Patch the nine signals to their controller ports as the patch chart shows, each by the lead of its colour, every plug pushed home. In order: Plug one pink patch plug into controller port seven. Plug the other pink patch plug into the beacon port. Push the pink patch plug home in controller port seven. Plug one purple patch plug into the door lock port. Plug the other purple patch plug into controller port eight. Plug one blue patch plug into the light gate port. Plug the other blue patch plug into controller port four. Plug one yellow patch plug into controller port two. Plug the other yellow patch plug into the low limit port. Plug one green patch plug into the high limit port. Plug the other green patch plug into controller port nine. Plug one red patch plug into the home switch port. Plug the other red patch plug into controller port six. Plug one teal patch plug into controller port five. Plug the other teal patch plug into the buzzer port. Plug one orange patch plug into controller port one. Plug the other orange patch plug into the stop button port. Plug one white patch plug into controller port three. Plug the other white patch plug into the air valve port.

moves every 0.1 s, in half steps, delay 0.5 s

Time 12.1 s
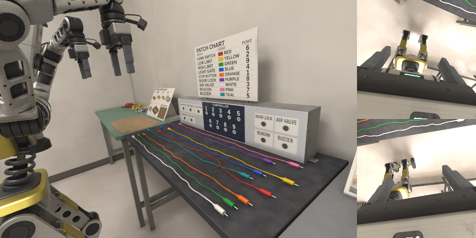C515 R457495387500600500560500420110e424466329 L395491448500600500560500420110e337453487

hold
R500502500 L500502500
Re501494496 Le499492504
Re504488493 Le499482506
Re506484490 Le500476508
Re507482488 Le500472510
Re507478488 Le500470510
Re505478488 Le502470510
R500500500e506480490 Le502472510
Re506482492 L500498500e502476508
R500500500e505488495 Le501482504
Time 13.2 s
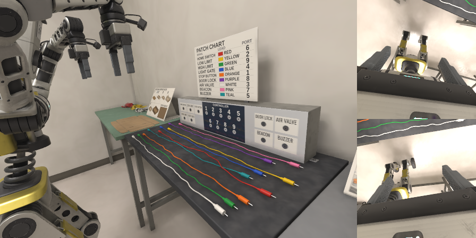C515 R457495387500600500560500420110e425464327 L395491448500600500560500420110e337450489

R500498500e501492498
hold
hold
hold
hold
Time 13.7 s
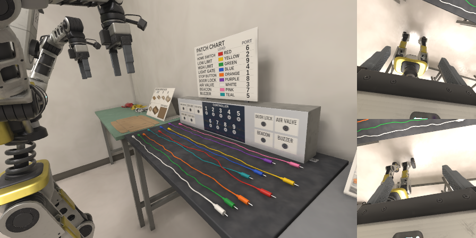C515 R457495387500600500560500420110e427459324 L395491448500600500560500420110e338442491

R500500500
R503502495500502500500
R509504486501506498500
R515508476501510498500
R519514467503514497500e492518475
R521520460503518495500e488522468
R524526455505520495500e489532463
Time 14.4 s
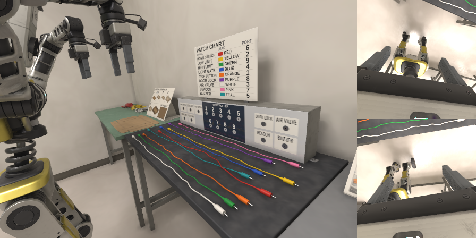C515 R457495387500600500560500420110e427458324 L395491448500600500560500420110e338441491

R528534452505522495500e491540461
R528544452505522497500e493548461
R524552455505522497500e497558462
R524558463505520497500e500564465
R523564474506518499500e506568472
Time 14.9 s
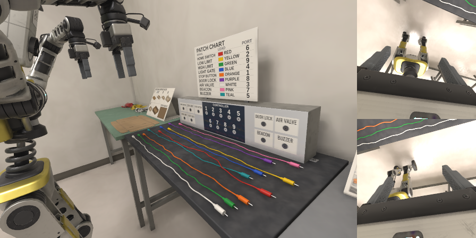C515 R461498380503600502551500414110e425462318 L395491448500600500560500420110e338441491

R520570489508514498500e512572481
R518574506507510496500e518576490
R513572521505506497500e525572500
R509566539505502495500e531566511
R507560554504496493500e538562520
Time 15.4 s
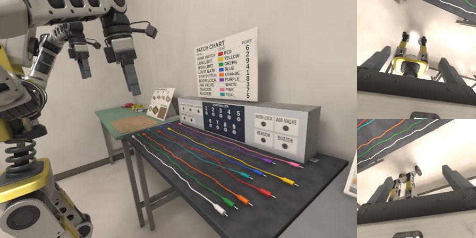C515 R468510368507599507533504406110e424476308 L395491448500600500560500420110e338441491

R505552565504492491500e540560530
R501542574504490489500e544550537 Le500498498
R498530579503488487500e545534543
R495520583502486483500e545524549
R492514580500486484500e540518546
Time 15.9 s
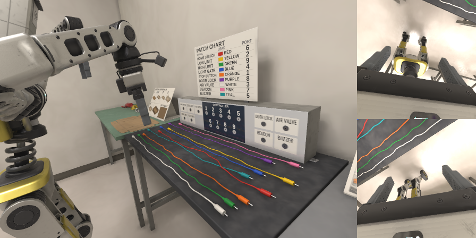C515 R473529371511599513525510404110e429496306 L395491448500600500560500420110e338441491

R491506574500484484500e538510548
R489502566502484483500e531502542
R489498558502488483500e525500537
R491494549501490485500e522494532
R491494539501490487500e516492531
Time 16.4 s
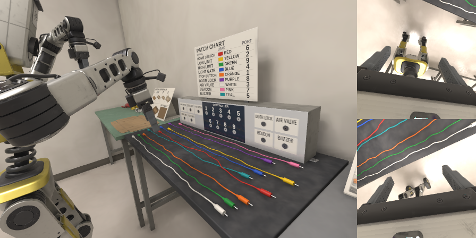C515 R473539391520597516535508407110e441508316 L395491448500600500560500420110e337441491

R493496530500492492500e511494520 Le501498504
R494498520501494494500
hold
R500498502
hold
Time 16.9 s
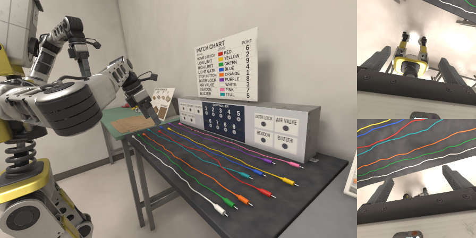C515 R470540408532592520547502412110e449509328 L395491448500600500560500420110e337441491

hold
L498514519503500497460
L495528540505498495460
L494540561506496490460
L493548576508496490460e461520542
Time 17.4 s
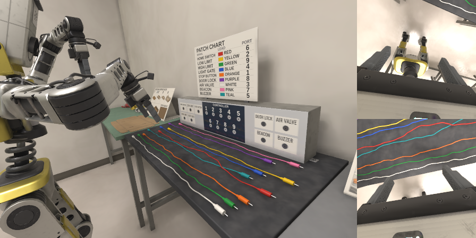C515 R469539413536591522551500414110e451508331 L395491448500600500560500420110e338441491

L491554584510498489468e457524543
L492556586510498489500e457530545
L492558588510496489500e457534545
L491556591510496489500e457536543
L490556589510498489500e456540541
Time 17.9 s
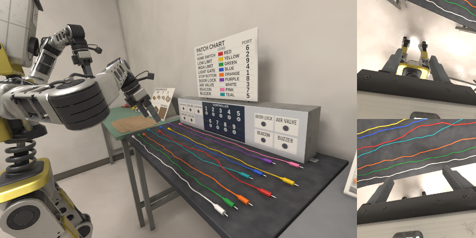C515 R469539413536591522551500414110e451508331 L394498458505600504561500421047e334443496

L490558587510498489500e457544537
L490558589510496489500
L490556589510496489500e459564543
L492556588510496489500e460566540
L492556588510498489500e459570534
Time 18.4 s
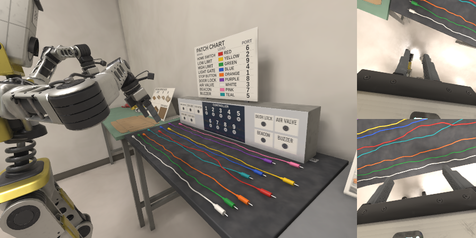C515 R469539413536591522551500414110e451508331 L392513482515598512563500423030e322452508

L491552582510498489500e459572528
L491548576508496490500e462568521
L496536561508496490500e471558515
L498524542508498492500
L499512521
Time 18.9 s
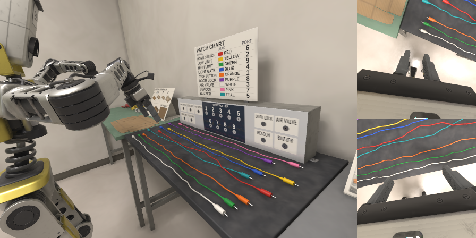C515 R469539413536591522551500414110e451508331 L390527503523595520565500424030e311467519

hold
hold
hold
B500500497
B500500490
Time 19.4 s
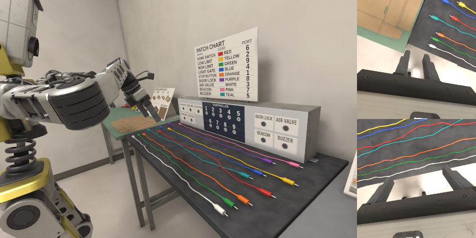C515 R469539413536591522551500414110e451508331 L388539522531591528567500426030e302483525

B500500478
R500500498 B500500466
B500500455
B500500446
L502500500 B500500438
R500500498 B500500432
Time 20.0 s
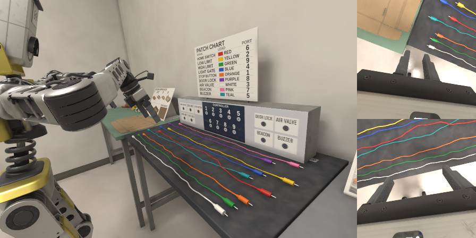C515 R469539410537591521550500413110e450508330 L391539521532591528565500424030e303483525

B500500426
B500500423
L500500498 B500500421
B500500422
B500500424
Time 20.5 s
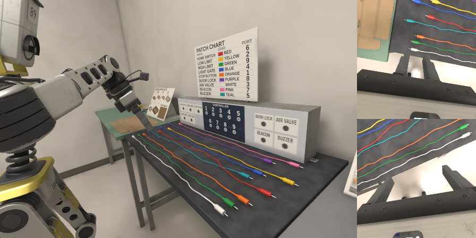C515 R468539385540591514532500405110e436508312 L413539509537591521550500413030e325483530

B500500428
B500500434
B500500441
B500500450
L500500502 B500500460
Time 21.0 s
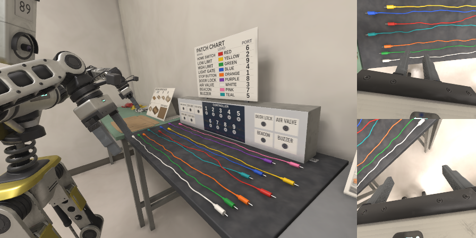C515 R458539350542591502503500400110e406508289 L441539484541591510523500403030e363483529

B500500470
R502500501 L499500502 B500500482
L499500502 B501500493
B507500499
L500500502 B518500501
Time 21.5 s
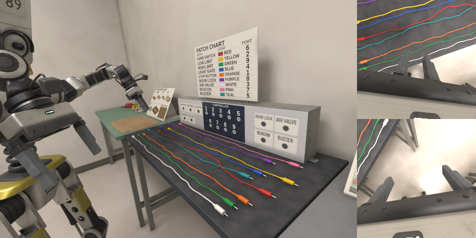C515 R443539325541591492481500402110e377508277 L456539460542591500500500400030e392483521

B531500500
B542500500
R504502501 B551500500
B558500500
B562500500
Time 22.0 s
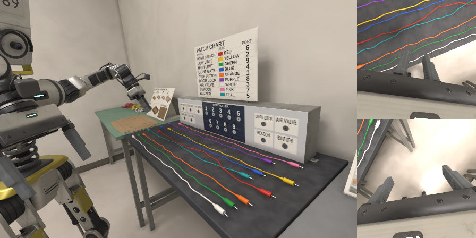C515 R441539321541591490477500403110e370508275 L460539455542591498496500400030e400483518

B565500500
B565500500
B562500500
B557500501
B551500501
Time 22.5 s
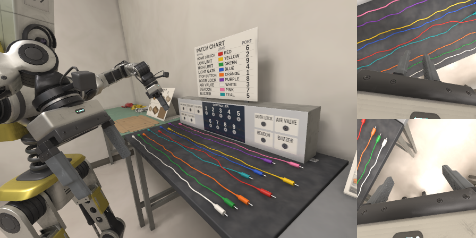C515 R467539317541591490477500403110e394508272 L486539452542591498496500400030e422483515

B542500500
B531500500
B520500500
hold
B501500506
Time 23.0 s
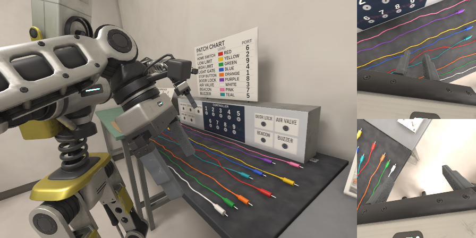C515 R501539313541591490477500403110e428508267 L519539447542591498496500400030e456483510

B499500518
B500500531
B500500542
R502500501 L500500502500498500500 B500500553
R500500502 B501500562
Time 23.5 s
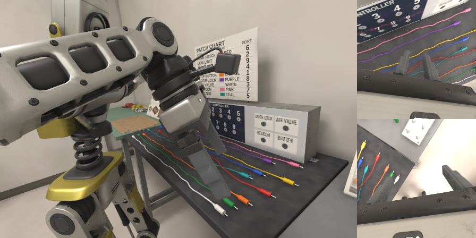C515 R513539311541591490477500403110e443508265 L531539446542591498496500400030e471483508

L499500502 B501500569
B500500573
B500500576
B500500577
L500500500 B500500575
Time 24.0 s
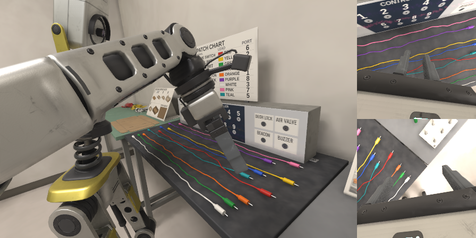C515 R523539327542591497492500400110e458508270 L521539462542591505512500401030e455483514

B500500571
B500500565
B500500557
B500500548
L502500500 B500500537
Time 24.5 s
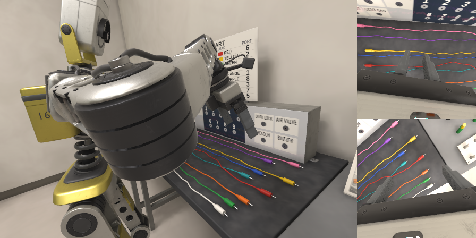C515 R538539360541591508519500402110e490508287 L498539490539591516539500408030e421484521

R500500498 B500500525
L501500498 B500500512
R501500498 L501500498
R501500498
hold
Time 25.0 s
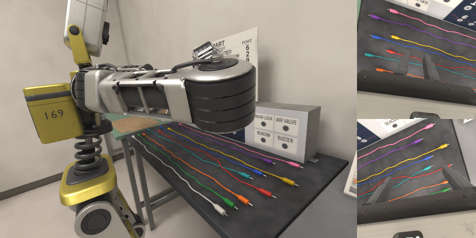C515 R542539386539591516539500408110e513508307 L476539505535591524557500418030e391484519

hold
R518514498500510498500 L508514517502490500500
R540532497501522496500 L517532535503478497500
R561550496501530494500 L525548554505472497500e535520508
R575558495500534492500 L530558565507468496500
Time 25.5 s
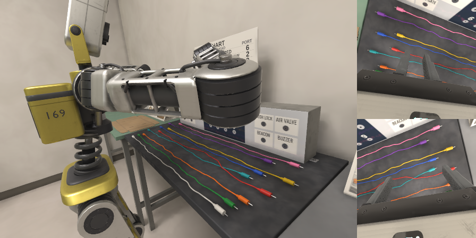C515 R542539391538591518543500410110e516508312 L471539507534591526560500420030e385483518

R583564493500536492500 L534566572507464496500
R586570492500536492460 L536568576507464496508
R588572491500536492460 L537570578507466496500
R589570493500536492460 L535570578507466496500
R589570493500536492464 L535570578507464496500
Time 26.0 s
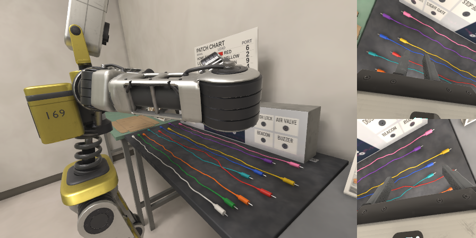C515 R550545390543590513530499405110e517510313 L475545514531590532570501429030e390485519

R586568492500536492500 L535568578507464494500
R583566493500536492500 L534564572507466494500
R574558493502536491500 L530558565507466496500
R556546495500532492500 L522546550507470496500
R540532495500526492500 L515530536505476497500
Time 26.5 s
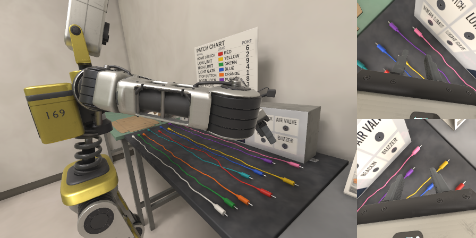C515 R575565388551586495494498400043e521518322 L485565536519586547591502459038e406491520

R520514499501514496500 L509514519503486497500
hold
R500498500
R500500500500500498500
hold
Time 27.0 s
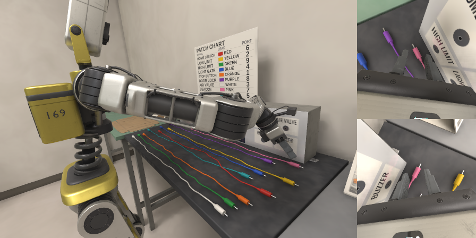C515 R594581386552583478463499407034e524525338 L492581553506582556599501488038e424501516

hold
R505514503 L502514501500496500503
R508530506 L503530503500494500500
R505536505 L504538501500496500500
R500532502 L502532500500498500500
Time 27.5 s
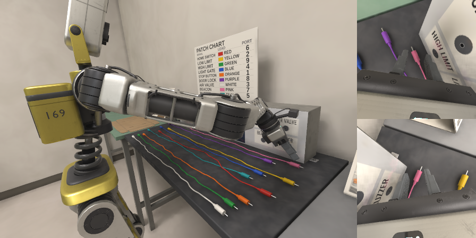C515 R595582386552582476459500409034e524526341 L493582554504582557600500492038e427503514

R500524500 L500522500
R500516500 L500516500
R500508500 L500508500
hold
L500500500
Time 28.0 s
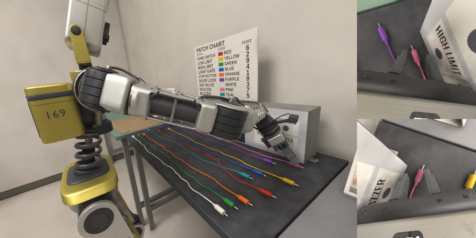C515 R597588387552582476459500409034e524528344 L494588555503582557600500495041e430507513

R500500500500502500466 L500500500500500500460
hold
hold
hold
hold
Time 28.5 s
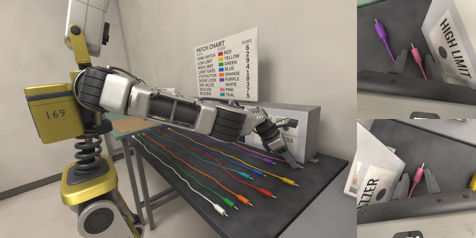C515 R596591387553582476459500409034e523530345 L494591555502582557600500495041e431509512

hold
hold
hold
R496494501500490500500 L505486486500508500500
R493484506500480500500 L514472466500518500500e487468507
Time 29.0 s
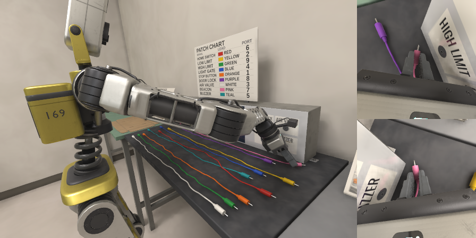C515 R596591387552582476458500409013e523530345 L494591554503582557600500495013e431509512

R485474514500474500500 L527464440500526500500e497462505
R479470524500472500500 L538470419500530500500
R472474531500470500500 L548478406500530500500
R469478534500468502500 L553484401500530500500
R467482535500468502500 L556488396500532500500
R468486536500470500500 L556490396500532500500
R466490537500470500500 L554492399500530500500
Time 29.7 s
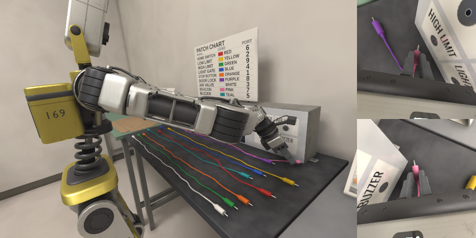C515 R595588388555582483470500405013e523528340 L497586547509582557599500484013e430504513

R464492539500470500500 L554494397498530500500
R466492539500470500500 L554494397498532500500
R468494540500468500500 L556494396500532500500
R469494544500468500500 L558496398500530500500
R474496545500470500500 L561498401500530500500e548500452
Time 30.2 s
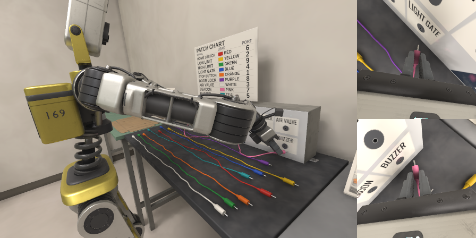C515 R587582396557582497495500400013e523526334 L509582523524582553591500459013e437500509

R486500546500470502500 L563500411500532498500
R498502542500470502500 L562500426500530498500
R505504532502472500500 L554504452500526500500
R509504520502478500500 L546504479500522500500
R509502510500488500500 L525502494498514499500
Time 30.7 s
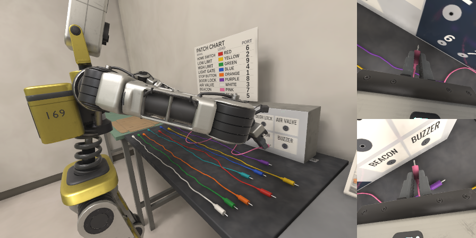C515 R578580408556582515527500404013e522525333 L525580493539582543574500432013e448501500

L508500498
hold
hold
hold
hold
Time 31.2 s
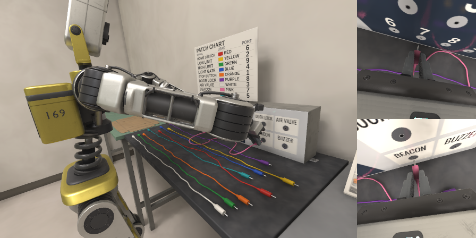C515 R577581418549582529550500414013e523525335 L541580476548582531554501416013e457503489

R500500498
hold
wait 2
R497498495500498500500 L499498504501500504500
R494496491500496502500 L498494509499498506500
R501496496500496502500 L504494509
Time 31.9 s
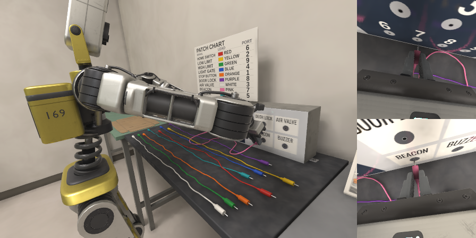C515 R577581418549582530552500414013e523525336 L542580476549582529552499415013e457503490

R509498504 L509498510498500500500
R513500509 L513502509
R513500509 L514500509
R517498510 L517498510
R524498513 L518498516
R526498514500500498500 L521498520
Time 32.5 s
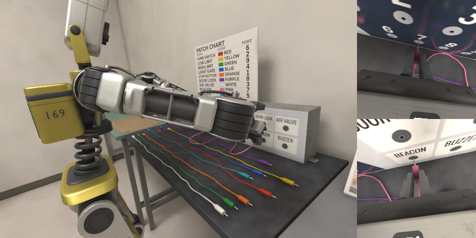C515 R577580417548582531554501416013e523524334 L542579478547583530553501415013e457503489

R526496514 L521498520
R524498513 L521498520
hold
hold
L509498510
